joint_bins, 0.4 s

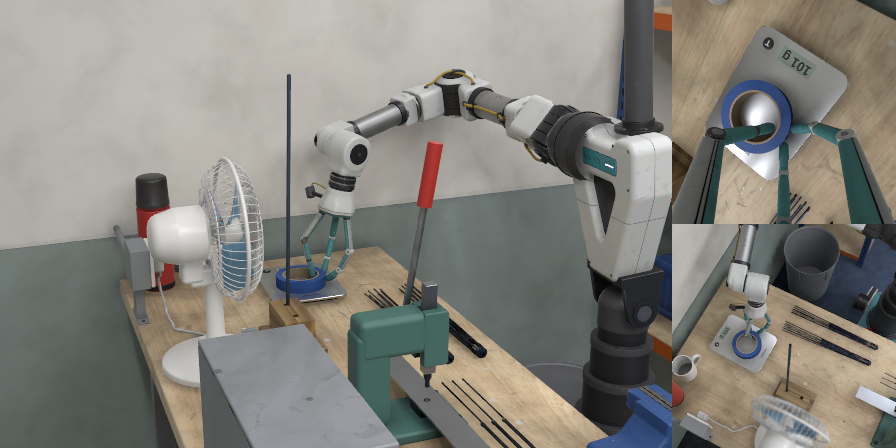R joints -46 99 40 103 -92 65 15, 511 -435 37, 23 0 -97, -97 -11 -23, 27, tips 0 -22 200, 16 10 199, -16 9 199. Torso joints 286. Base. Camera 1037 1529 816, -26 -91 -31, -96 28 -1

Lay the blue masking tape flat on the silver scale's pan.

128 128 128 128 128 128 128 70 128 125 128 132 130 128 124 130 129 128 128 128 128
